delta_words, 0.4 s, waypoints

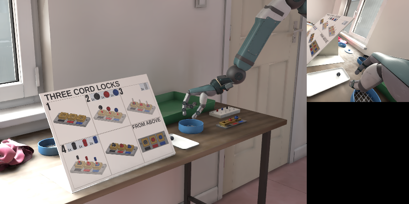R 140 472 1541, -36 89 -29, -92 -29 25, 12, tips 15 28 125, 15 66 126, 7 44 74. Base. Camera 563, 0 27 96, 100 0 0

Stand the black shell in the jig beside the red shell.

R left 56 down 45 near 40 tipnear 25 cw 13 tipright 2 close 1t500500500i500500500m500500499 B500500500
